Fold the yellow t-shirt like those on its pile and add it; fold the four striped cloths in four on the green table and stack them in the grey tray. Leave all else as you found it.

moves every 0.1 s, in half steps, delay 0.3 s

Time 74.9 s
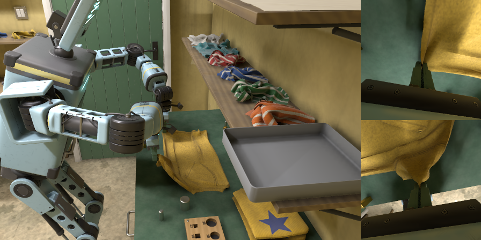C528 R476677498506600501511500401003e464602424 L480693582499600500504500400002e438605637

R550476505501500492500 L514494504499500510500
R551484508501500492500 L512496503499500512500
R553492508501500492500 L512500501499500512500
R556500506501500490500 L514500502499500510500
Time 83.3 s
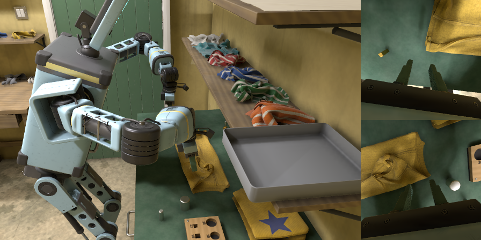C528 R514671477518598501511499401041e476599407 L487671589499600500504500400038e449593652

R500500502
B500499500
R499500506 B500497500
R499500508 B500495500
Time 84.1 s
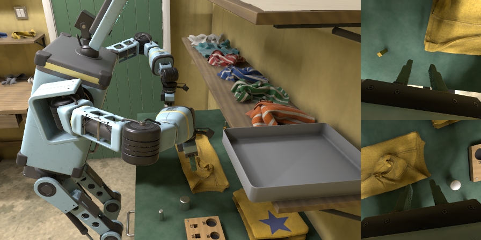C528 R514671477517598502511500401041e476599407 L487671587499600500504500400038e449593650

R498500520 B500490500
R498500522 B500488500
R497500524 B500487500
R497500526 B500486500
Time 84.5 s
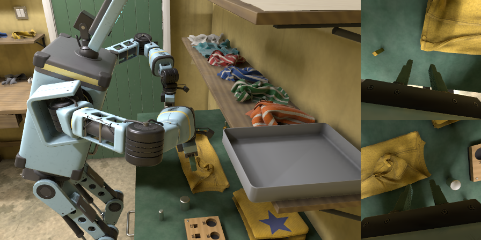C528 R514671477517598502511500401041e479599406 L488671584499600500504500400038e449593647

R497500528 B500486499
R497500530 B500485499
R497500530 B500485500
R497500532e515494526 B500484500
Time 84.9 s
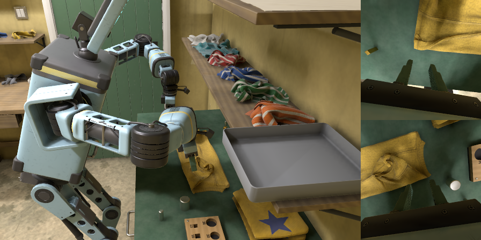C528 R514671477518598502511500401041e482599404 L488671578499600500504500400038e450593641

R497500532e515494528 B500484500
R497500532e515498528 B500484500
R497502532e515500530 B500483500
R496500534 B500483500
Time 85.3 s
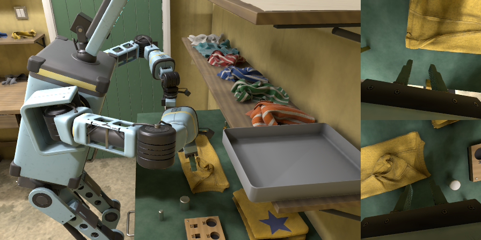C528 R514671477518598502511500401041e486599403 L489671571499600500504500400038e451593635

R497498532 B500484500
R497502532 B500484500
R497500532 B500484500
R497500530 B500485500
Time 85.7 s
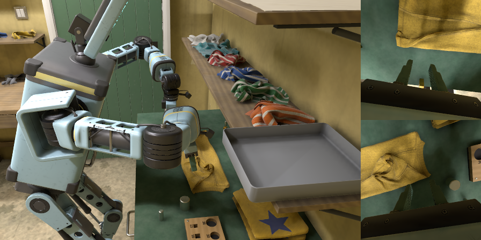C528 R514671477518598502511500401041e490598402 L490671563499600500504500400038e452593627

R497500528 B500486499
R497500528 B500486499
R497498526 B500487500
R498500524 B500488500
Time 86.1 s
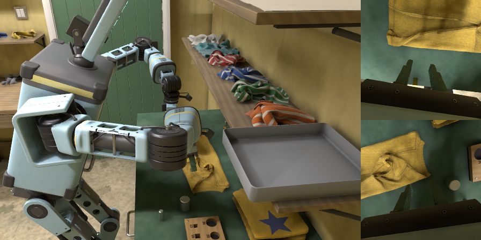C528 R514671477517598502510500401041e493599402 L491671557499600500504500400038e452593620

R498500522 B500489500
R498500520 B500490500
R498500518 B500491500
R499500514 B500492500
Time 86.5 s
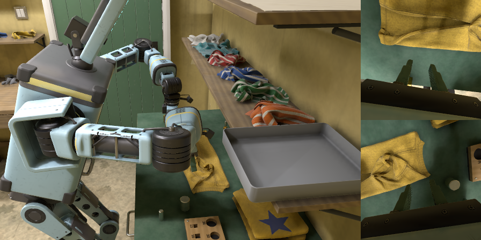C528 R514671477518598502510500401041e496599401 L491671551499600500504500400038e453593615

R499500512 B500493500
R499500510 B500495500
R499500508 B500497500
R499500506 B500498500
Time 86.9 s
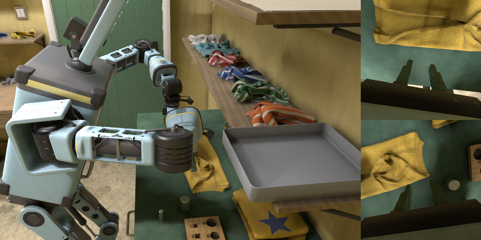C528 R514671476518598502510500401041e497600401 L492671547499600500504500400038e454593611

hold
hold
hold
hold
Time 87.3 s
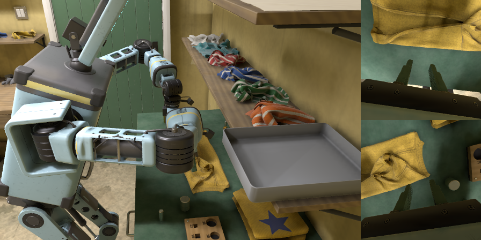C528 R514671477518598502510500401041e498600400 L492671546499600500504500400038e454593609

R502500500 L500500496500506500500
R504502500500500498500 L501498492502512498500
R506502501500500496500 L501498486502516498500
R506502501500500496500 L502496482502522496500
R508504501500500496500 L502496478504530496500
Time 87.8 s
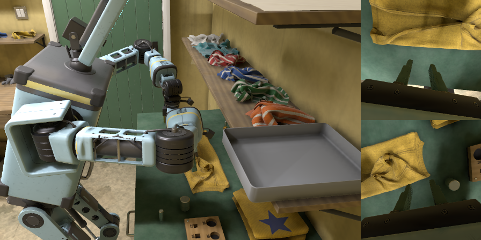C528 R514671477518598502510500401041e498600400 L492671545500600500501500400038e454593609

R510506501501500494497 L503496474504534496500
R512506499501500494500 L505498472505536494500
R512504499501500494500 L505498470505536494500
R512504501501500494500 L503496470506536497500e525486472
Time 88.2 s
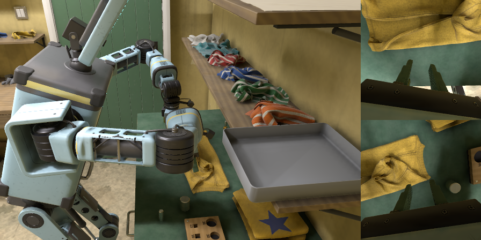C528 R516672477521598502510500401041e498600401 L492670541502600503482503402038e457592606

R512506501501500494500 L505496472507536495500
R512506501501500494500 L505498472505536494500
R512506501501500494500 L503500472504536496497
R512504501501500494500 L505498470505536494500
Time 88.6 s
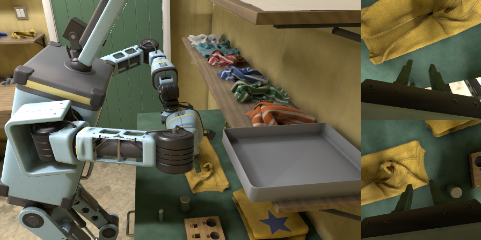C528 R519673477525597503510500401038e498601401 L493669535507600506456508411038e463591601

R512504499501500494500 L505498470505536494500
R512504499501500494500 L505498470504536496500
R512506501501500494497 L505498470504536496500e517490476
R512506501501500494497 L505498470505536494500e517490472
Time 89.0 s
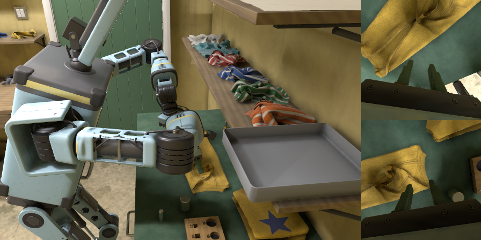C528 R521674477530595503510500401038e498602401 L494669528513599507433514427035e467590595

R512506501501500494500 L505500470505536494500e514490477
R512506501501500494500 L505500470504536496500
R512506501501498494500 L505500470504536496500
R512506501501500494500 L505500470505536494500
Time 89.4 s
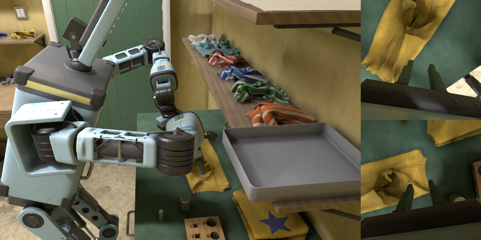C528 R524675477534594503510500401035e498602401 L495669522518598506416519448035e471588590

R514504501501500494500 L505498470505536494500
R512506501500500496500 L503498468506536497500
R512506499500500496500 L505500468508536497500
R514506499502500496500 L505502470510534497500
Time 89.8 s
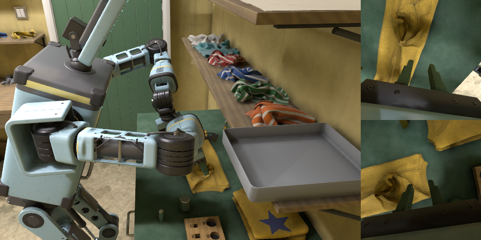C528 R527676477538592504510500401035e498603402 L497669515523597504406524474035e474587585

R514506501 L505502472512534497500
R512508501 L507502473514534497500e515484457
R512508501500500498500 L507504473514534497500
R512508501 L507506473514534497500
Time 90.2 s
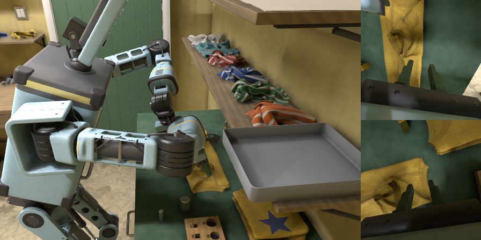C528 R530678477541591505511500401035e498604402 L497669508527596505404526502035e477586578

R510508501 L507508473514532497500
R512506501502500498500 L509508471515532495500
R514506501 L509508471515534495500
R512508501 L509510471514534497500
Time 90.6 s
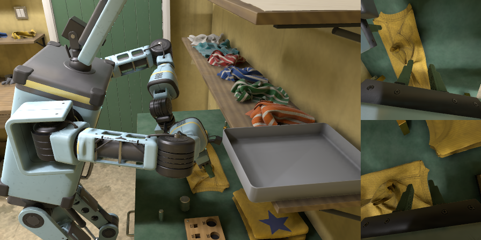C528 R532680478541591505510500401035e498606403 L499670502530595508408526530035e480584569

R512508501 L511512471514534497500
R514508501500500498500 L511514471514534497500
R514508501 L511512471514534497500
R512508501502500498500 L511514471514534497500
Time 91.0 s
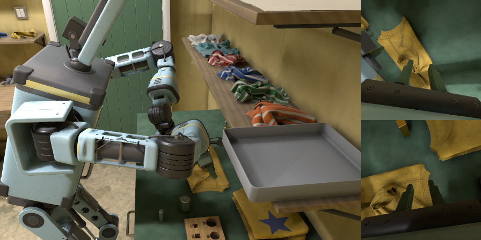C528 R535681478542591506510501401035e498607403 L501672496535593510420524555035e483584559

R512508501 L511514471514534497500
R514508499 L511516471514532497500e503500456
R514508501e502500504 L511516471514532497500
R514508501502500498500e502498504 L513516471514534497500
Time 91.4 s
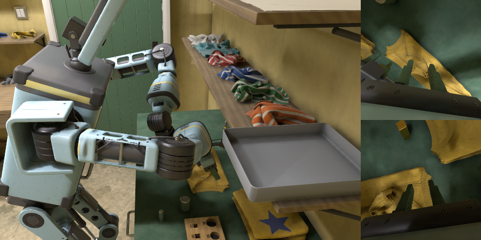C528 R538683478543590506510502401035e498608404 L504675489540591511438518576035e484585551

R514506501 L513516469514534497500
R514510501 L513518469514534497500
R514508501500500498500 L513518471514532497500
R512506501 L511516475512528497500
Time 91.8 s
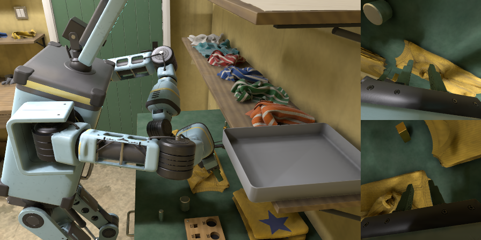C528 R541685478544590507510503401035e498609404 L506679483544589511459509591035e484586542

R510506501 L508512479510524497500
R506506501 L508508485506518499500
R504504500 L503506488504512500500e502514498
L503504494502506500500
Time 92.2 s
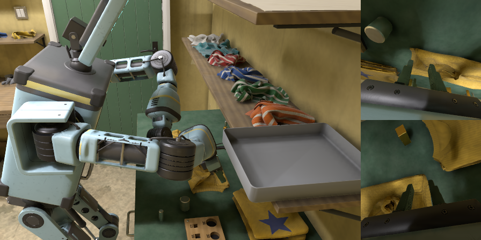C528 R544686479545589507510503401035e498610405 L509682477548587509481500598035e484588534

hold
R500500500
hold
hold
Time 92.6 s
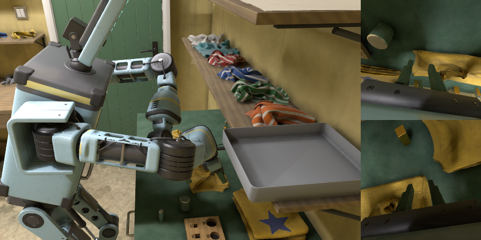C528 R545687479545589507510503401035e498611406 L510683475549587508489497599035e485590532

R504502500 L504504498
R508506499502500500500 L510510497500500500505
R510510499 L516520498500502502500e505532507
R512514497500500498500 L520526498502500502505e507544513
R512518499500498498500 L518530500502500504500e505542509
R512520499 L514528497e502528500
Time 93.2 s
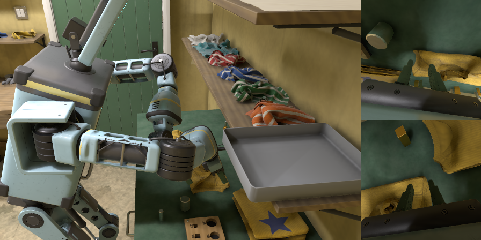C528 R545688479545589508510504401035e498611406 L511684475549587508489497599041e485591532

R510524499 L510530499
R506526501 L508532499e500532502
R504524500 L506528501e501538508
R502518500 L504518502e501530510
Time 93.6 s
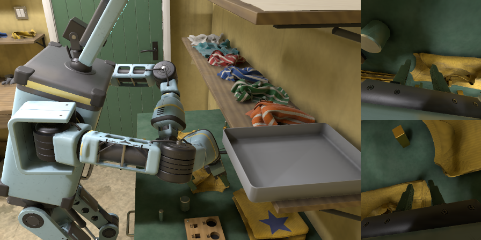C528 R548692478545589509511504401035e498614407 L515691474547588508490496599046e486599534

R500512500 L500510500
hold
hold
hold
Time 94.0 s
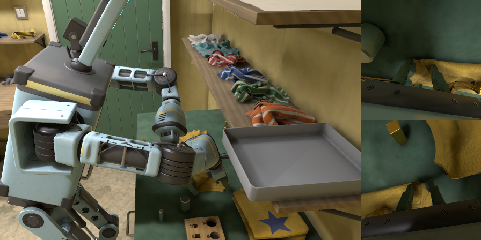C528 R549697478545589508511504401035e498617408 L516696474547588508490496599046e486607534

hold
R500502500 L502502500
R502504500 L502504500
R502506500 L502506500
R502504502 L502506500
R504506500 L502506500
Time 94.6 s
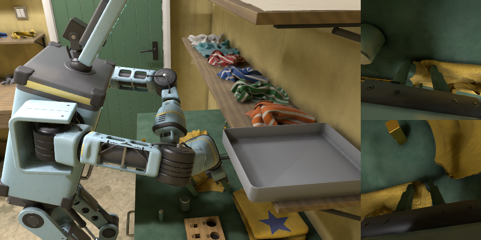C528 R549697478545589509511504401035e498617408 L516697474547588508490496599046e486607534

hold
R502504500
hold
hold
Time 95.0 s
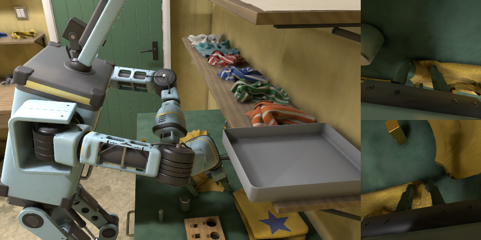C528 R550698479545589509511504401034e498618409 L516697474547588509490496599046e486607534

R502506500500500500495 L502506502498500502494
R502506502 L502506504
R502506504500502500493 L501504506498500500490
R502506502 L501506506
R502506500498500500494 L502506504498500500494
R502506502 L501506506
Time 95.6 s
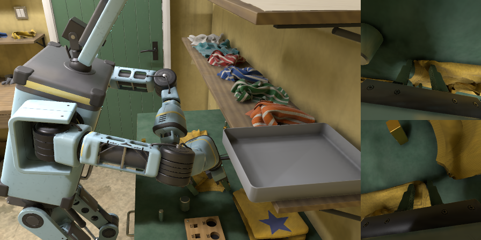C528 R550698479545589509512505401029e498618409 L516697475547588509489496599040e486607535

R502506502498500502495 L501506506500500502493
R504508502 L501506508
R502508502500500500495 L499506506498500500493
R502506502 L499506508
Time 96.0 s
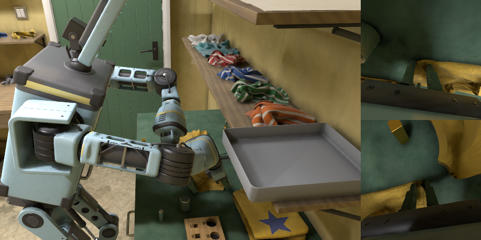C528 R549698480546589509511504401019e498618410 L516697476547588508489496599025e486607536

R500508504500500500497 L501508508500500502495
L501506510
R500508504
R500508504498500502500 L501506506500500500500
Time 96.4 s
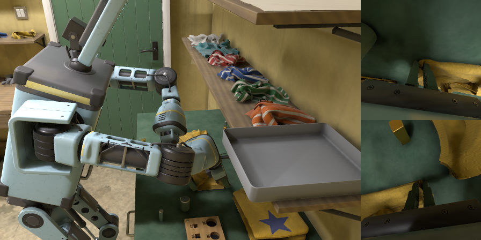C528 R550698481545589509511505401011e498618410 L516697477547588508489497599012e486607537

hold
L501508506
hold
hold
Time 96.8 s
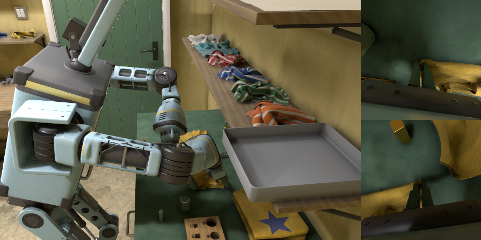C528 R550697481546589509511504401007e498618411 L516697478547588508490497599006e486607538

hold
hold
L501506506
hold
hold
hold
L501508506
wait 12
R500510502
hold
R498508502
hold
hold
R500510502
hold
R498508502
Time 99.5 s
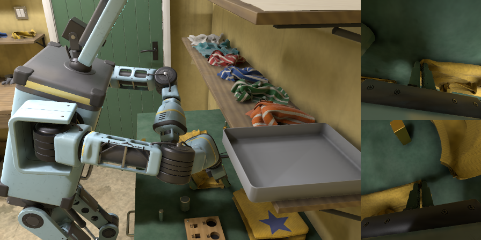C528 R550697481546589508511504401007e498618411 L516697478547588507490497599006e486607538

hold
hold
R500510502
hold
R498508502
R498508502500500502495
R500510502
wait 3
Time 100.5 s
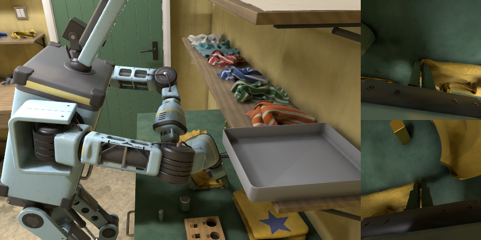C528 R550697481545589508511504401004e498618411 L516697478547588507490497599006e486607538

R498508500
hold
R500510500
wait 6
R500508500 L502506504
L502504504
R500506500
R500504500 L502502504
hold
R498502500 L500500504
